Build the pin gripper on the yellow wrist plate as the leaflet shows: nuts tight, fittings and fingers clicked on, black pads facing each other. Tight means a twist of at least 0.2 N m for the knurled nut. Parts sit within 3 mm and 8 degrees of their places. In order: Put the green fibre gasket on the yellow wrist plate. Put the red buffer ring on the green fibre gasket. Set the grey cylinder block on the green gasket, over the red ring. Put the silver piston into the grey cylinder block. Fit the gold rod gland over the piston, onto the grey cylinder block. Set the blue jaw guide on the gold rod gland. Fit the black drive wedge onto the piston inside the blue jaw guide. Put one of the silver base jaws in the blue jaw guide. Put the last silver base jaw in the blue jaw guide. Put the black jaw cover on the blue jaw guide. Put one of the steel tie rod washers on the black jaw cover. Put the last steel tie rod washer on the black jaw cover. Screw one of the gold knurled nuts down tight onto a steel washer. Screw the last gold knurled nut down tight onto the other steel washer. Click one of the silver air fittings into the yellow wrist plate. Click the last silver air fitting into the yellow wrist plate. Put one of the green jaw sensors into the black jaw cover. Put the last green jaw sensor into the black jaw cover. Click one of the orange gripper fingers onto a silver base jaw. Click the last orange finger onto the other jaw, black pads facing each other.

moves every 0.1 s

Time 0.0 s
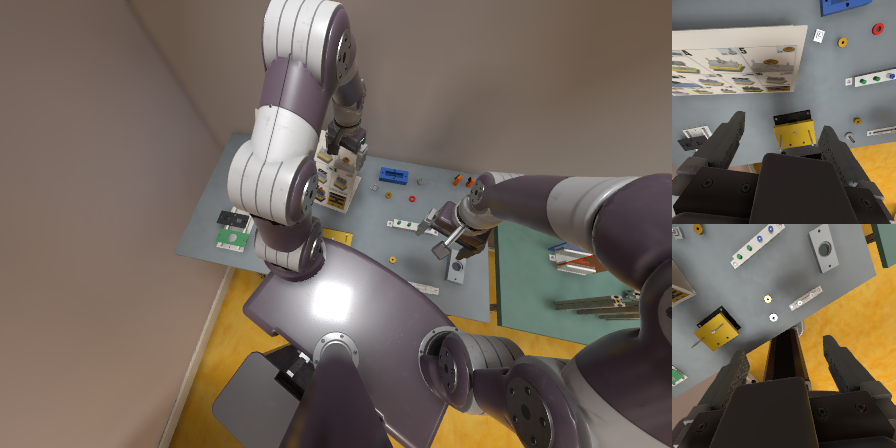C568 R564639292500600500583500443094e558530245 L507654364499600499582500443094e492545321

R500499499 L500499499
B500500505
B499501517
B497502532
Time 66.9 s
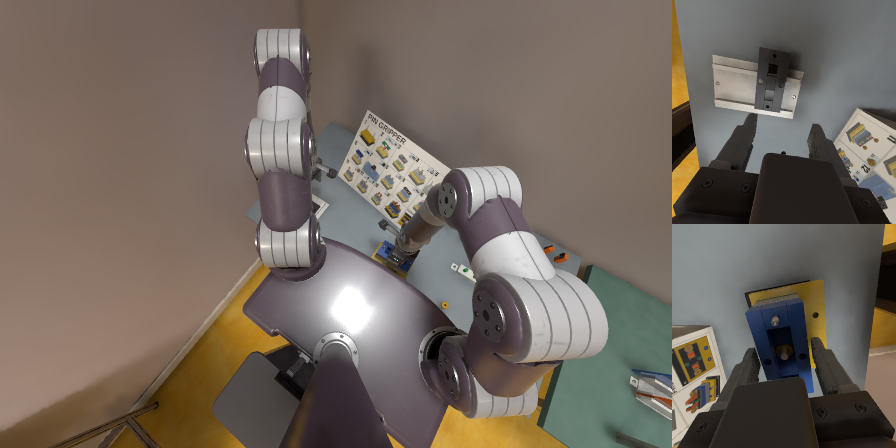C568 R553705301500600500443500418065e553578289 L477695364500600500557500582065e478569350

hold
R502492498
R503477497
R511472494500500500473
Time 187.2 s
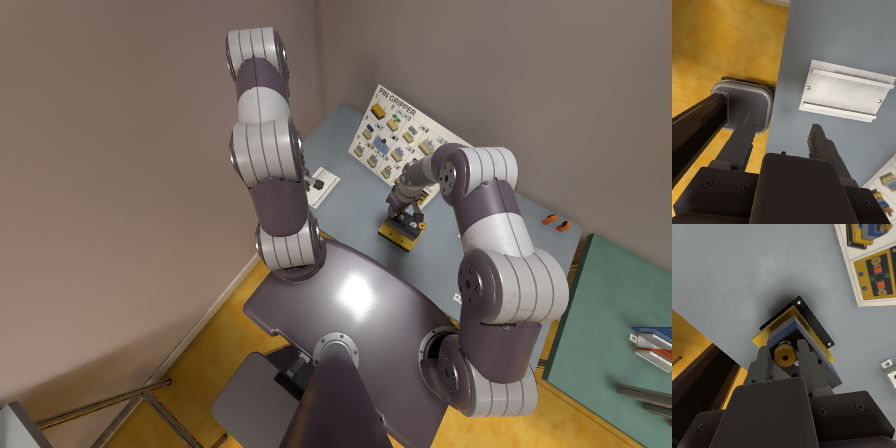C568 R555695338499600500584500554034e555579299 L468693352500600500557500582066e469566345

R500499499500446499500
R500499499500447500500
R501499499500447500500
R501499498501447500500
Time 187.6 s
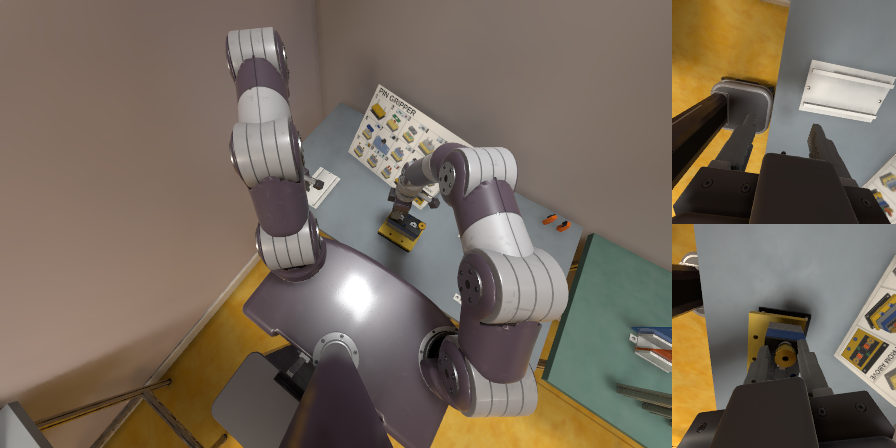C568 R555695339500600500516500599034e555579299 L468693352500600500557500582066e469566345

R500499498501447500500
R500499499500447500500
R500499499500447500500
R500499499500447500500
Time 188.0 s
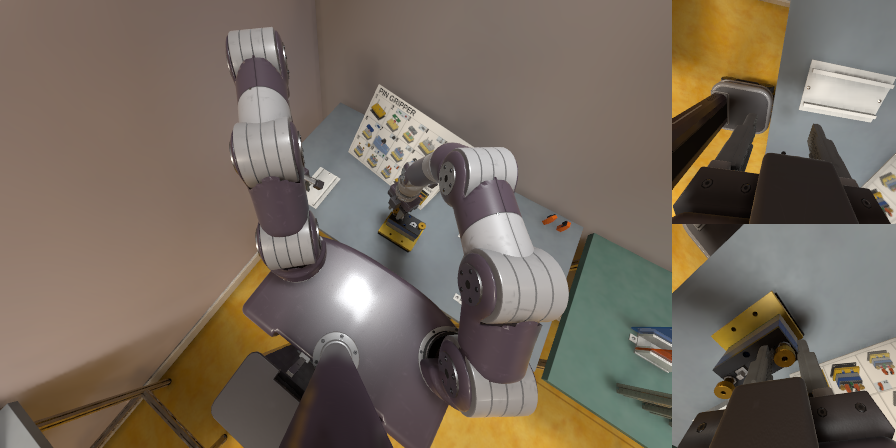C568 R555695339500600500439500579034e555579299 L468693352500600500557500582066e469566345

R500499498500446500500
R500499498501450500466
R501499499501470500500
R501499499500490500500
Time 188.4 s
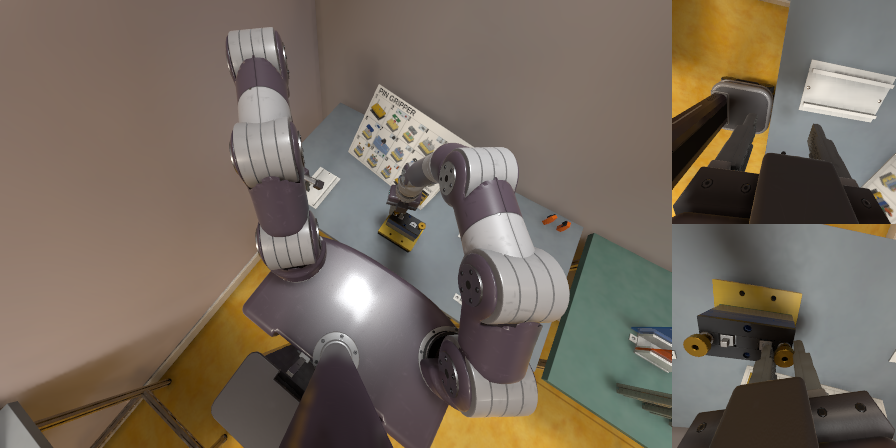C568 R555695338500600500403500524025e555579299 L468693352500600500557500582066e469566345

hold
R500499499500504500500
R500499499500523500500
R500500499500544500500
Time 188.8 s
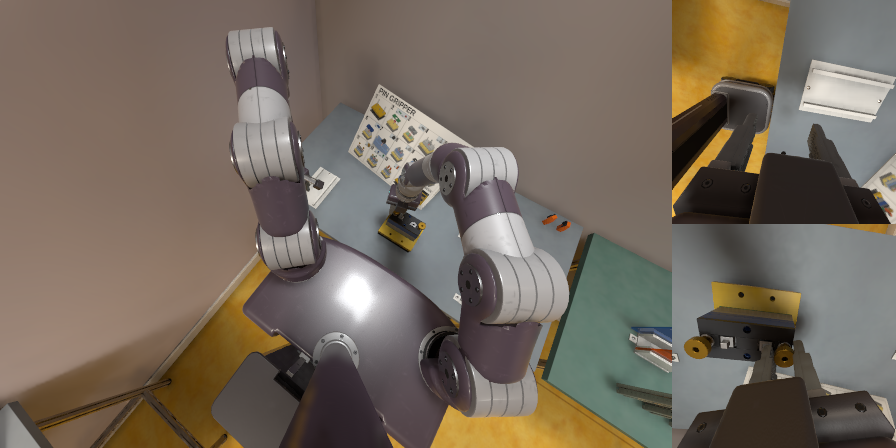C568 R555695338500600500407500536025e555579299 L468693352500600500557500582066e469566345

R500500499500553500500
R500500499500553500500
R501500499500553500500
R501500499500553500500
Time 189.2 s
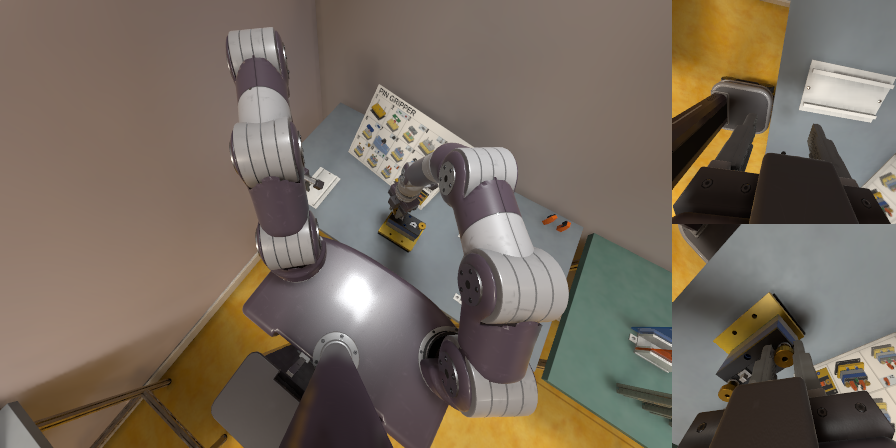C568 R555695339500600500463500593025e555579299 L468693352500600500557500582066e469566345

R501500498500554500500
R501500498500553500500
R501500498500553500500
R501500497500553500500
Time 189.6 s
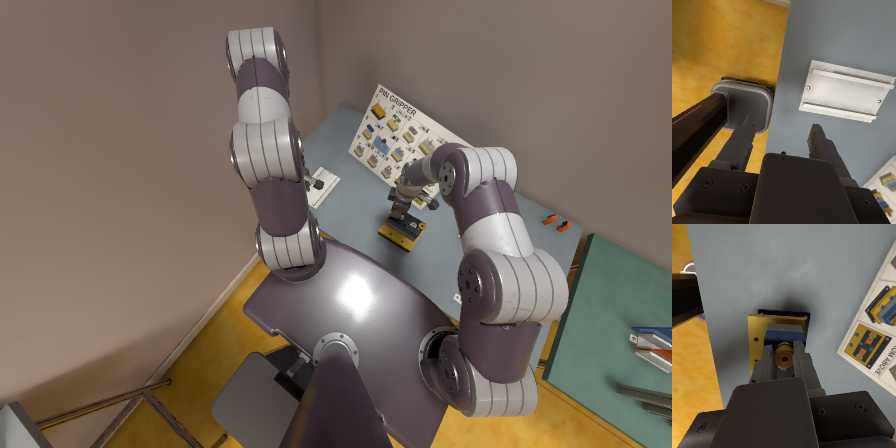C568 R555695339500600500543500590025e555579299 L468693352500600500557500582066e469566344

R501500497500554500500
R501500497500554500500
R500500497500553500500
R500500496500553500500
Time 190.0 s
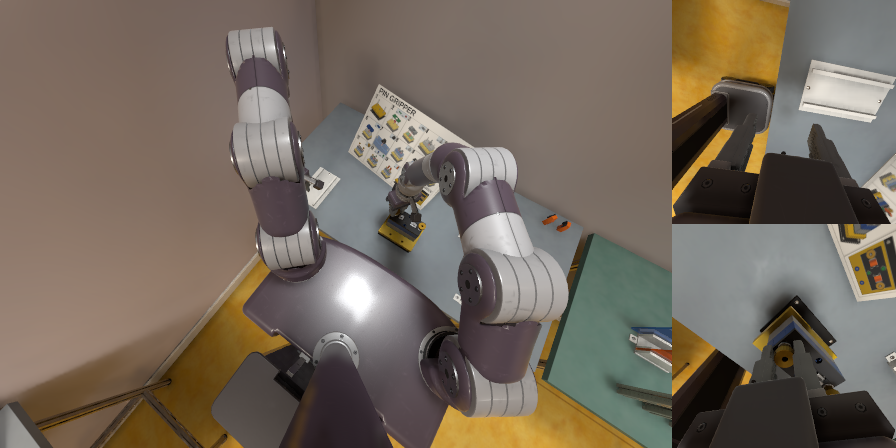C568 R555695339500600500596500529025e555580299 L468693352500600500557500582066e469566344

R500500496500553500500
R500500496500553500500
R499500496500554500500
R499500496500554501500
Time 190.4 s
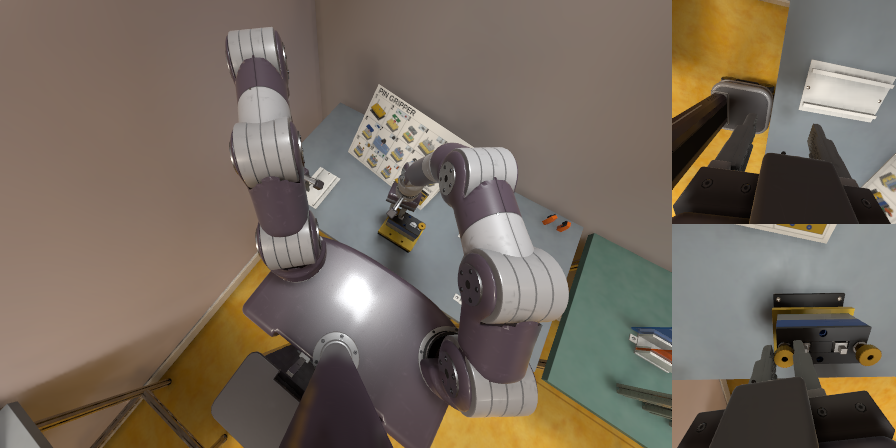C568 R555695339500600500586500449025e555579299 L467693352500600500557500582066e469566344

R499500496500553501500
R498500497500554501500
R498500497500554501500
R498500497500553501500
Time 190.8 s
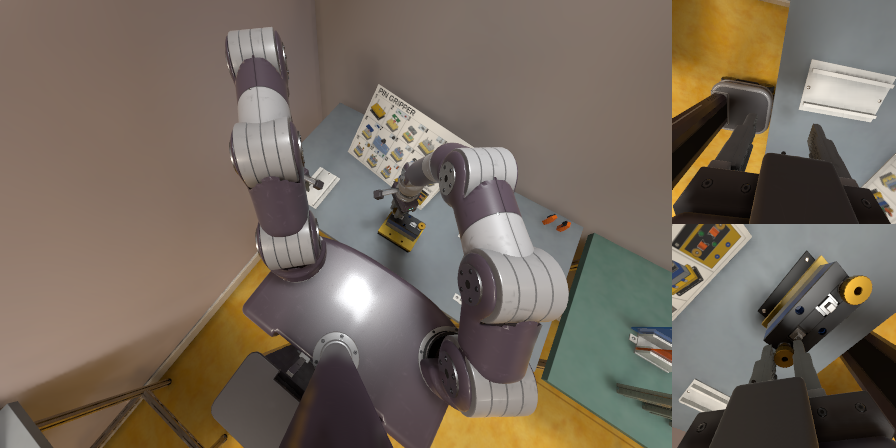C568 R555695339500600500521500402025e555580299 L467693352500600500557500582066e468566345

R498500497500553501500
R498500498500553501500
R498500498500553500500
R498500498500554500500
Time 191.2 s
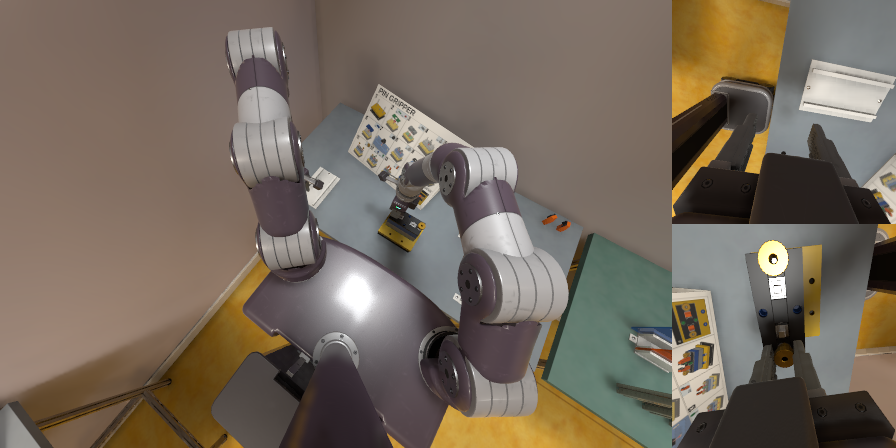C568 R555695339500600500442500419025e555580299 L467693352500600500557500582066e469566345

R498500499501553500500
R498500499501549500500
R499500499501530500500
R499500499501510500500
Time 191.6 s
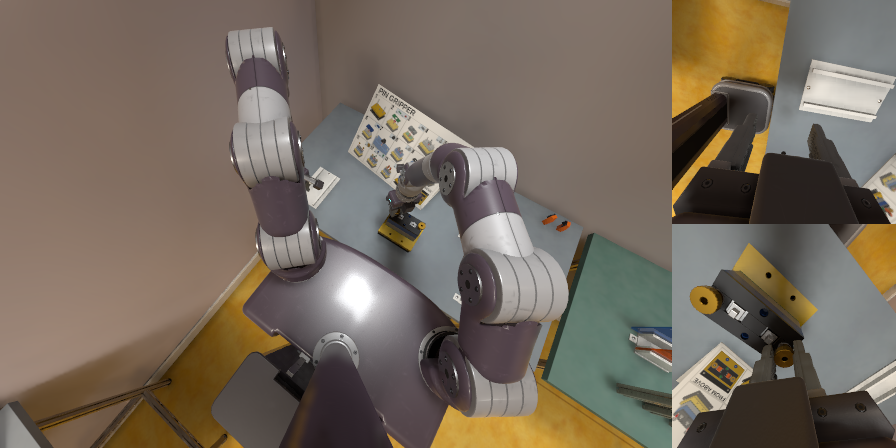C568 R555695338500600500404500472025e555579299 L467693352500600500557500582066e469566345

hold
hold
R499500499500499500510
hold
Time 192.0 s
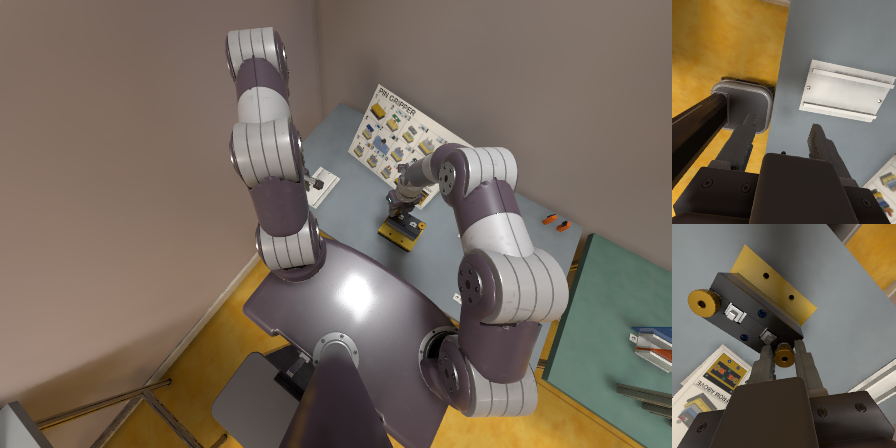C568 R555696338500600500403500474035e555580299 L467693352500600500557500582066e469566345

hold
hold
R501499499500488500500
R501499499500466500500
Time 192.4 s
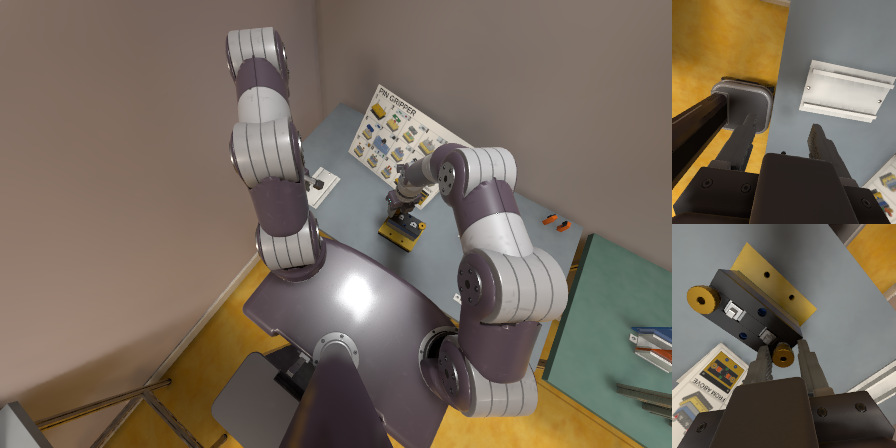C568 R555696338500600500406500466035e555580299 L468693352500600500557500582066e469566345

R500499498501451500500
R500499498501446500500
R500499499500446500500
R500499499499446500500
